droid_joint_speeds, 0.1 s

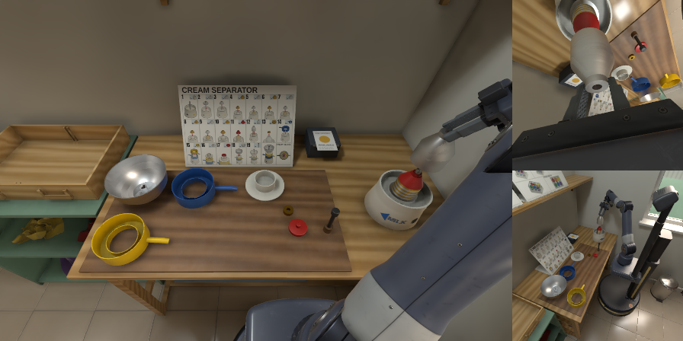R joints 49 36 48 29 107 -106, 456 -299 336, 23 46 -86, -89 45 1, 36. Torso joints 436. Base. Head 0 48. Camera 20 152 680, 67 0 -74, 0 -100 0

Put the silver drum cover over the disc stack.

[0.00, 0.00, 0.40, -0.06, -0.39, -0.19, 1.00, 0.000, 0.000, 0.000, 0.00, 0.00, 0.00]
